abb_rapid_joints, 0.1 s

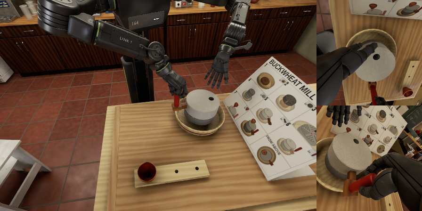R joints 100 33 -123 112 47 -36 64, 498 -45 188, 3 0 -100, 76 64 2, 23, tips 13 21 105, 20 56 105, 5 57 105, -8 35 47, -18 35 43. L joints 74 58 -89 108 89 -45 161, 527 125 228, 41 -87 -28, 12 -25 96, 40, tips 58 -74 73, 29 -122 79, 5 -131 83, -19 -123 80, -41 -103 70. Torso joints 835. Base. Camera 894 -334 633, -62 31 -73, 47 88 -2
T_ROB_R: MoveAbsJ [99.8,33.5,-123.3,112.2,46.6,-36.5,64.4], vmax, fine, tool0;
T_ROB_R: g_MoveTo 22.5;
T_ROB_R: Set_thumb [13.2,21.3,104.5];
T_ROB_R: Set_index [19.8,55.9,105.1];
T_ROB_R: Set_middle [5.4,56.8,105.3];
T_ROB_R: Set_ring [-8.1,35.4,47.4];
T_ROB_R: Set_little [-18.2,35.0,43.1];
T_ROB_L: MoveAbsJ [74.4,57.8,-89.4,108.3,89.3,-45.1,161.3], vmax, fine, tool0;
T_ROB_L: g_MoveTo 40.1;
T_ROB_L: Set_thumb [57.8,-73.8,73.0];
T_ROB_L: Set_index [28.6,-121.9,79.4];
T_ROB_L: Set_middle [4.7,-131.1,83.2];
T_ROB_L: Set_ring [-19.1,-123.3,79.9];
T_ROB_L: Set_little [-41.4,-103.4,69.6];
Set_torso [835.3];
Set_base [0.0,0.0,0.0];

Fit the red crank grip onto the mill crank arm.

T_ROB_R: g_MoveTo 27.5;
T_ROB_R: Set_thumb [13.2,17.8,104.5];
T_ROB_R: Set_index [19.8,59.4,105.0];
T_ROB_R: Set_middle [5.4,60.9,105.3];
T_ROB_R: Set_ring [-8.2,34.8,47.8];
T_ROB_R: Set_little [-17.9,34.6,43.4];
T_ROB_L: g_MoveTo 39.7;
T_ROB_L: Set_thumb [58.1,-74.0,73.1];
T_ROB_L: Set_index [28.1,-123.1,77.6];
T_ROB_L: Set_middle [4.8,-131.7,81.6];
T_ROB_L: Set_ring [-19.3,-123.7,79.0];
T_ROB_L: Set_little [-41.2,-103.6,69.1];
Set_base [-0.1,0.0,0.0];
